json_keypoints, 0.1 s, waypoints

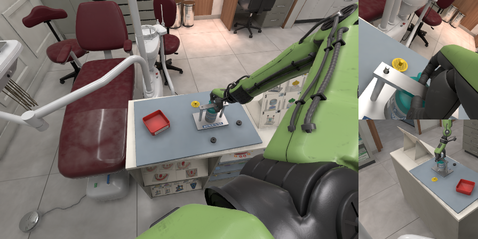R 455 -440 121, 4 9 -100, 94 -33 0, 10, tips 18 29 106, 18 64 108, 6 44 68, -10 40 61. Base. Camera 111 -37 707, 50 -30 -81, -52 -86 0
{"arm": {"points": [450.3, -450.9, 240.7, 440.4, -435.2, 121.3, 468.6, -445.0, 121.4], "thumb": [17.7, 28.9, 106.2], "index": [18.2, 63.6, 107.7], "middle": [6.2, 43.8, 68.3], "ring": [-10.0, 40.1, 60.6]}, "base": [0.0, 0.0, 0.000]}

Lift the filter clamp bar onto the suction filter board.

{"arm": {"points": [449.6, -451.5, 239.2, 444.2, -437.3, 119.7, 463.2, -443.7, 119.8], "thumb": [18.7, 38.9, 102.2], "index": [20.2, 51.6, 102.7], "middle": [6.2, 43.8, 66.2], "ring": [-10.0, 41.1, 58.2]}, "base": [-0.1, 0.0, -0.001]}
